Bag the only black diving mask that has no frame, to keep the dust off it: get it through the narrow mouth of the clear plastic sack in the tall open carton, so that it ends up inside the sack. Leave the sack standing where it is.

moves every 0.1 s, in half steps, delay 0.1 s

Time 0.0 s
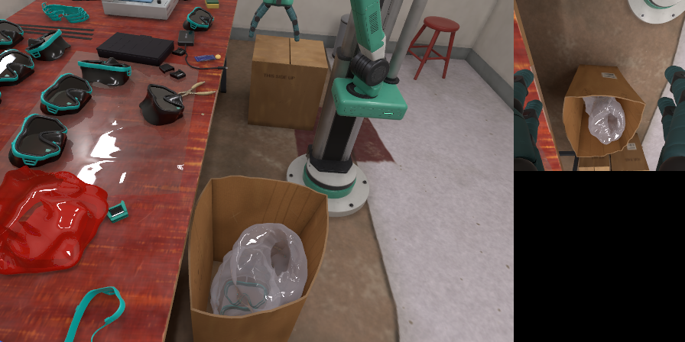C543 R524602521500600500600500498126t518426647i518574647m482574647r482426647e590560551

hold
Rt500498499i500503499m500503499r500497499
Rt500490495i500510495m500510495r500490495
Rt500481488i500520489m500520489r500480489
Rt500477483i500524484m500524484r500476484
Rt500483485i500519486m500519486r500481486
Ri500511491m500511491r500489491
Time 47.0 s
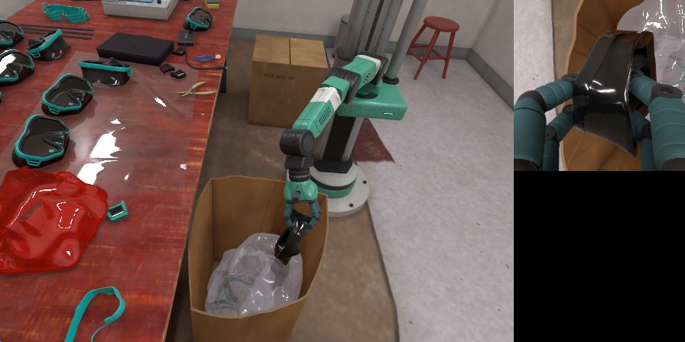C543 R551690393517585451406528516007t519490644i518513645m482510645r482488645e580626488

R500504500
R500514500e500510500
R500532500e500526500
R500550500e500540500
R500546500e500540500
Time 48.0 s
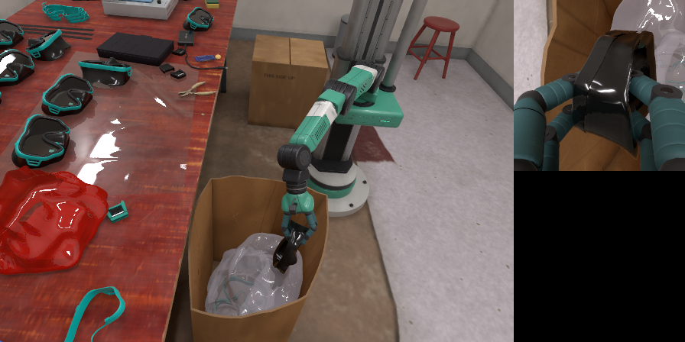C543 R551704393517585450406528516007t519490644i518513645m482510645r482488645e580639488

R500534500e500536502
R500524500e500532502
Re502520502
hold
hold
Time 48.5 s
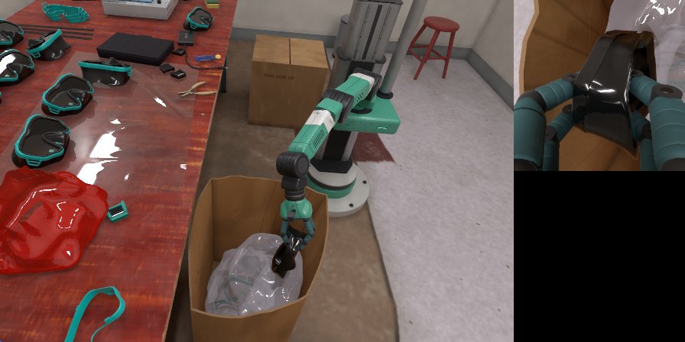C543 R551710393517585450406528516007t519490644i518513645m482510645r482488645e580645488

hold
hold
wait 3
R498516498497498505500
R497534495496496509500
R496546491497494513500
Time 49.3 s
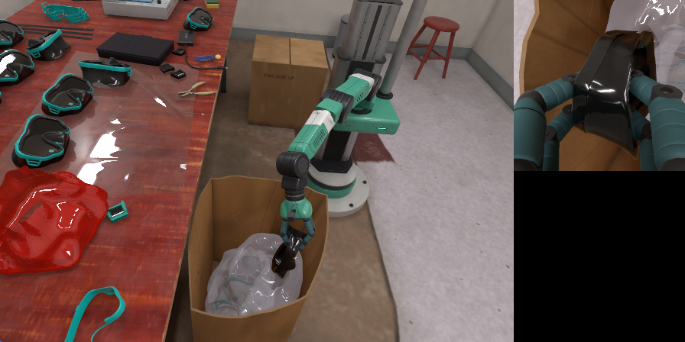C543 R551711393516585450405527515007t519490644i518513645m482510645r482488645e580645488

R498548490500492516500
R494546491502488518500
R493548495502488518500
R491546496502490516500
R493540497499492515500
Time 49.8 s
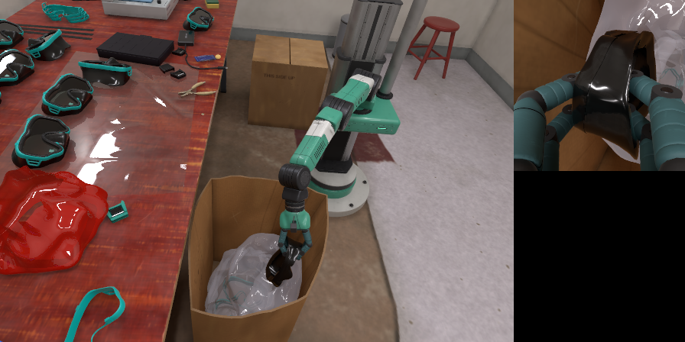C543 R549723391509587451401514508007t519490644i518513645m482510645r482488645e581653486

R495524497
hold
hold
hold
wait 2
R507500496496504499500
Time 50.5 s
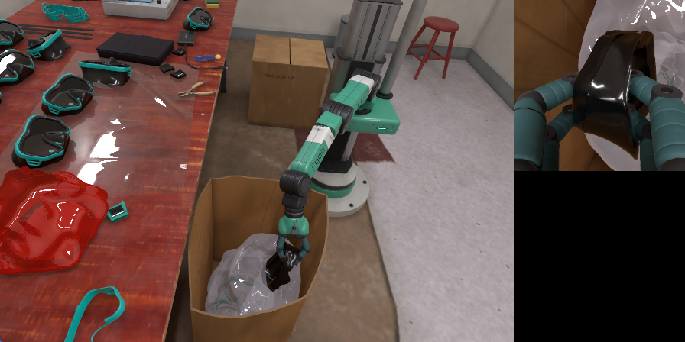C543 R548727391506587451401509505007t519490644i518513645m482510645r482488645e581654485

R513498493493508497500
R518498490493510495500
R514496491493510497500
R509500496
R504498499
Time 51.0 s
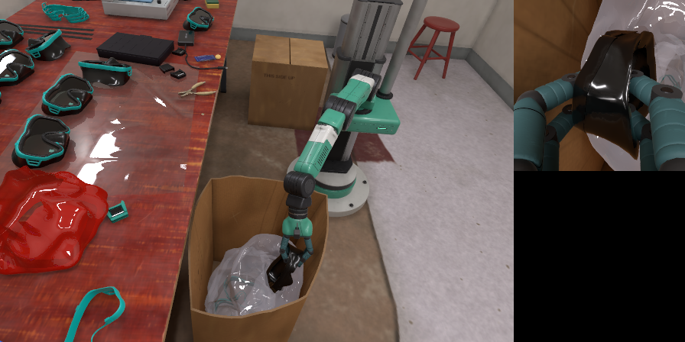C543 R551727389504584446401512511007t519490644i518513645m482510645r482488645e583649485

hold
hold
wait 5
R493516497496502501500
R487532495494504501500
R482544494492506502500
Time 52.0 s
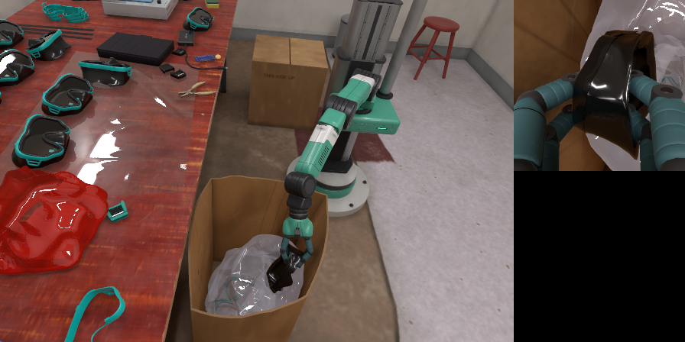C543 R550730389503583445401512512007t519490644i518513645m482510645r482488645e583651485

R484536493492504502500
R491524496
hold
hold
hold
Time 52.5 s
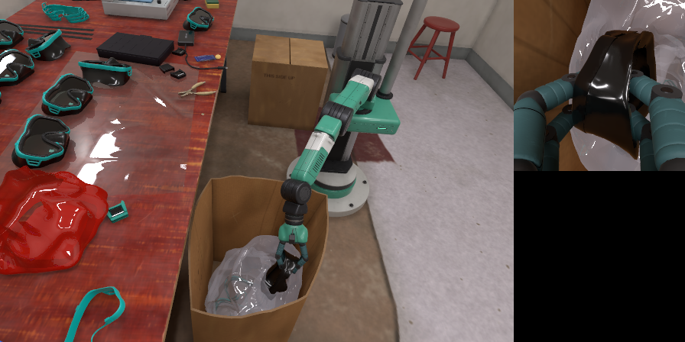C543 R548735388502581442402512513007t519490644i518513645m482510645r482488645e582655485

hold
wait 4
R494516499503502503500
R488534501506504507500
R485546499508504508500
R487538499508504506500
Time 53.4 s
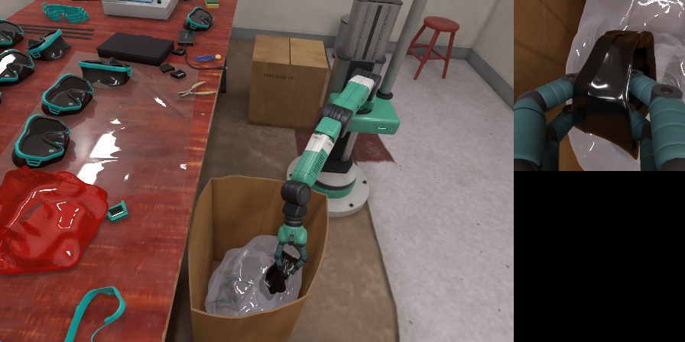C543 R547740388499583444402509515007t519490644i518513645m482510645r482488645e582661484

R492524500505502505500
hold
hold
hold
hold
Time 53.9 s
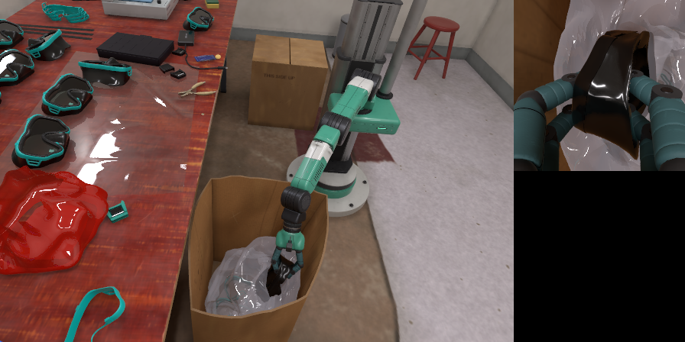C543 R545744388496584447402506516007t519490644i518513645m482510645r482488645e583665483

R496510511507502503500
R492522527517506504500
R492534545526508504500
R492536553531508503500t500504499i500489496m500491496r500510497
R494532553529508502500
R495522540523506501500t500505498m500490496r500511496
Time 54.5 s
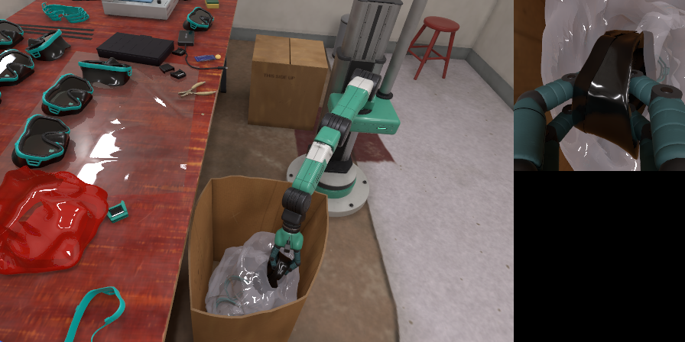C543 R544750397492592462402500521006t519490645i518512645m482509644r482488645e583668483

R497510523513504501500t500505498m500492498r500511496
Rm500493498
Rt500506498i500489496m500492497r500513495
Rt500508497i500487495m500489496r500515494
Rt500509497i500486494m500488495r500517493
hold
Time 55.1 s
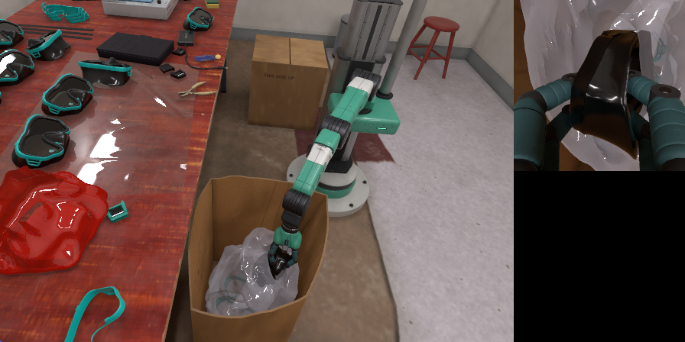C543 R543752401491595470403498524004t519490645i518511645m482506643r482487646e583669483

Ri500486494
R502500491493504497500t500509496
R505498478487508497500
R508498465481514496500
R511496458478516495500t500507497i500488495m500491497r500515494
R510498463478514495500t500505499i500491497m500494499r500512496
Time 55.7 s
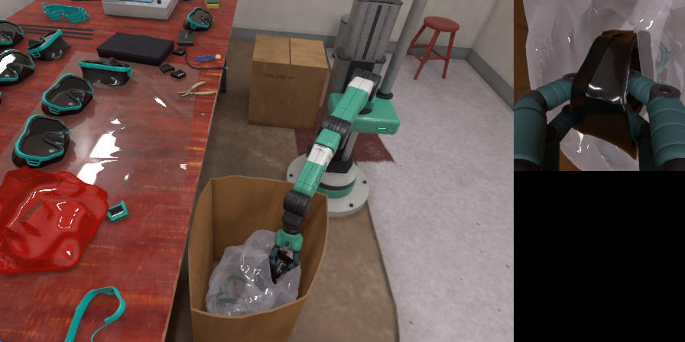C543 R545752395491591460405504531004t519491645i518511645m482506643r482487646e584669483

R506498472483510496500
R503498485489506498500t500505498m500493498
Rt500508497i500488496m500490496r500514494
R500498498t500507497i500490496m500492497r500513495
hold
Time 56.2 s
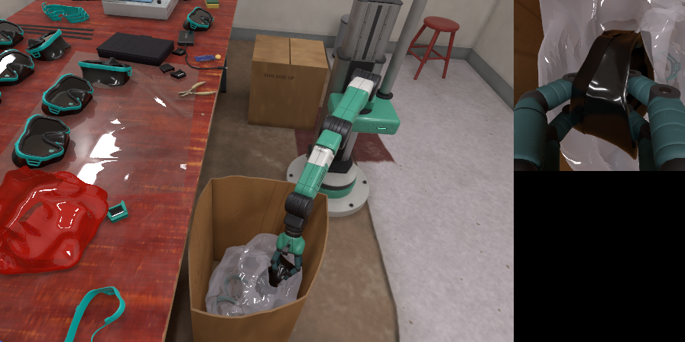C543 R545752391490588454407508535005t519490645i518511645m482507644r482487646e584668482

Rm500492497
R500500500
hold
R498504500
R495514505502500502500
R491524512507500503500
R490522527513500503500
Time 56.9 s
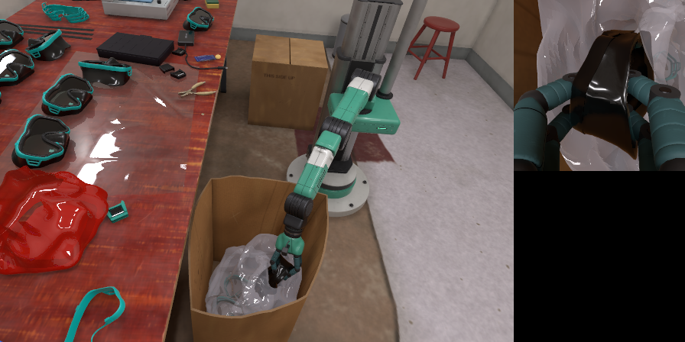C543 R545754392490589455406507535005t519490645i518511645m482507644r482487646e584671483

R490514535517500502500
R492506535516500500500
R494506528515502501500
R497504515
hold
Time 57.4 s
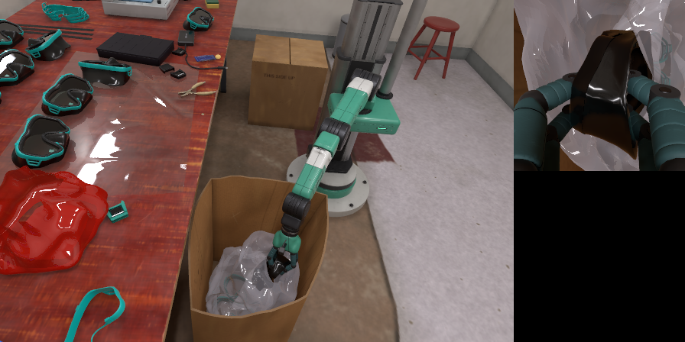C543 R543757399488593466407502536004t519490645i518511645m482507644r482487646e584671483

hold
hold
hold
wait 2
R502500500
hold
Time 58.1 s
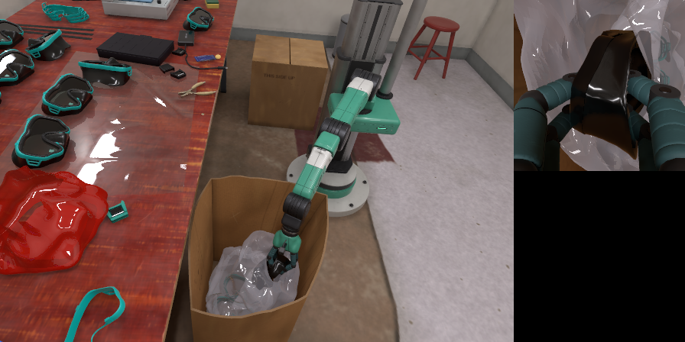C543 R543757399488593466407502536004t519490645i518511645m482507644r482487646e584671483

hold
hold
R489500507
R478500513
R471500519
R475500516t500505498r500512496
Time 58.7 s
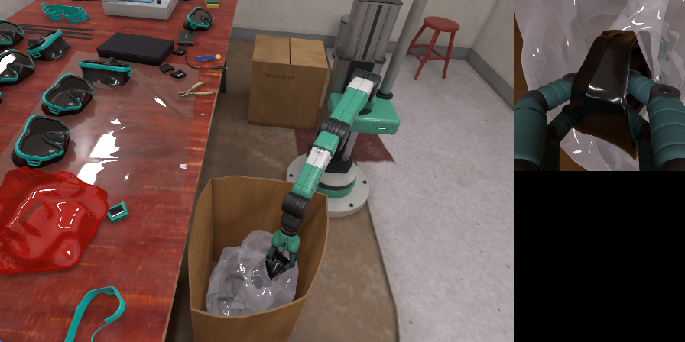C543 R541757401488593466407502536004t519490645i518511645m482507644r482487646e582670484

R482500510t500497500i500500499m500502500r500503498
Rt500481502i500517502m500520503r500485501
Rt500471502i500530503m500533503r500473501
Rt500474501i500529502m500531502r500472500
Rt500483499i500520500m500519500r500476499
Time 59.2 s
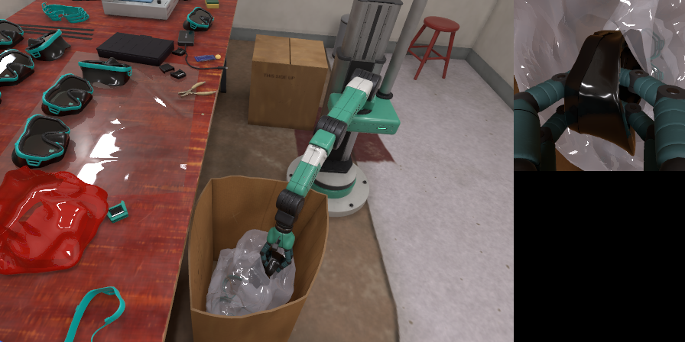C543 R538757402488593466407502536046t519468647i518529647m482529647r482471647e581670485

Rt500490499i500513499r500483498
Ri500509499
Rt499491499i500513498m500506500r500485498
Rt499479498i500527497m500518500r500473497
R500500502t499471497i500535495m500522500r500465495
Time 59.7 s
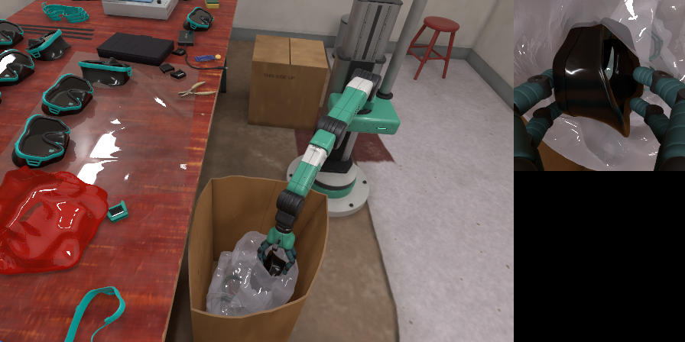C543 R538757402488593466407501536077t518451646i518544646m482544647r482452645e581670485

Rt500474496i500534494m500522498r500467494
R500500500t500482496i500527493m500520497r500472493
Rt501489497i500523493m500519497r500476493
Rt501492498i500519493m500518496
Rt501495499
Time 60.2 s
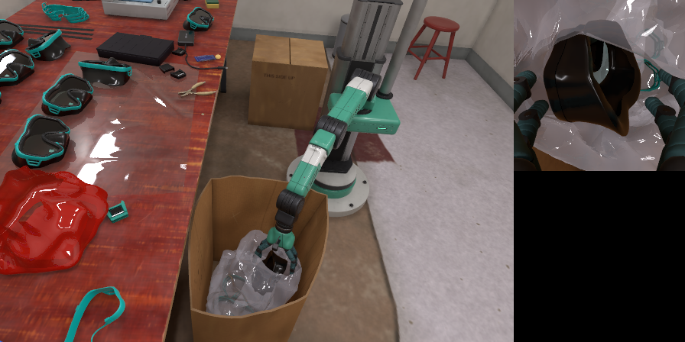C543 R538757403488593466407501536125t518429645i518570646m482563648r482432646e581670485

Rt501496499i500513494m500513495
Rt500508502i500498501m500501500r500500501
Rt500516503i500485504m500488502r500513503
Rt500520503i500476505m500479503r500521503
Ri500480503r500518502
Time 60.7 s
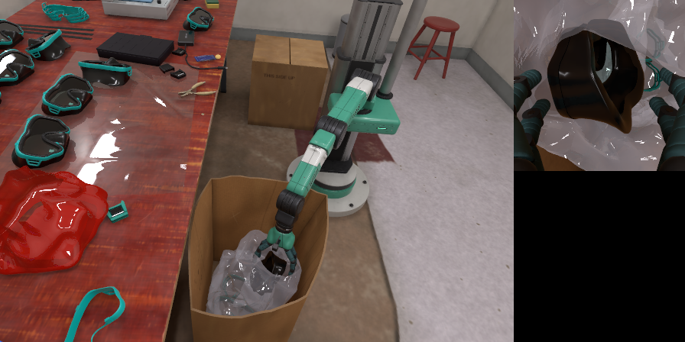C543 R538757403488593466407502536105t518441648i518562649m482559649r482441649e581670485

Rt500508500i500487501m500489501
Rt500486498i500516496m500516497r500485497
Rr500482496
Ri500521495
Ri500513496m500507498
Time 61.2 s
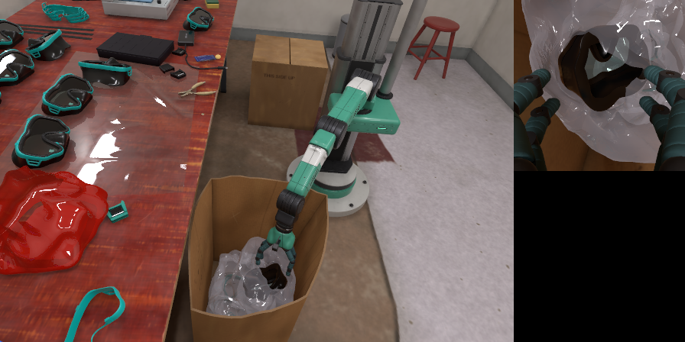C543 R538757403488593466407502536108t518437647i518561648m482561648r482439648e581670485

Ri500509497
hold
Ri500504498
Ri500502499
Ri500500499
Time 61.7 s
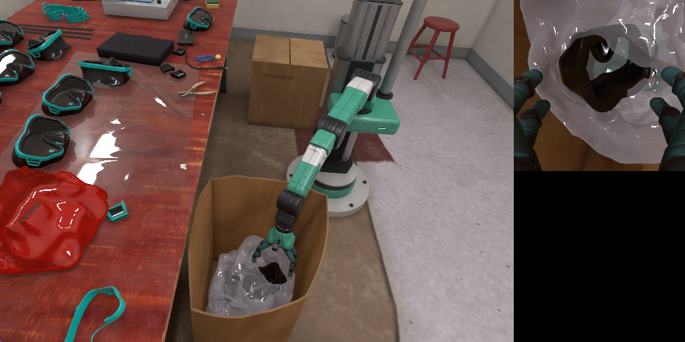C543 R538757403488593466407502536118t518435647i518570645m482565647r482436647e581670485

Ri500499500
Ri500499501
Ri500499501
Ri500499501
hold
